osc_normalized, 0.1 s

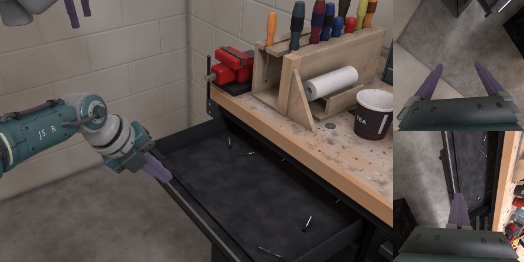R 253 -191 158, 57 3 -82, 81 -21 56, 0. L 299 302 317, 6 -5 -100, -63 -78 0, 80. Camera -11 -708 652, 45 69 -56, 83 -55 -1

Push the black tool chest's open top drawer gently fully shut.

[-0.002, 0.001, -0.074, 0.000, 0.000, 0.000, 0.99, -0.001, 0.002, -0.076, 0.000, 0.000, 0.000, -1.00]
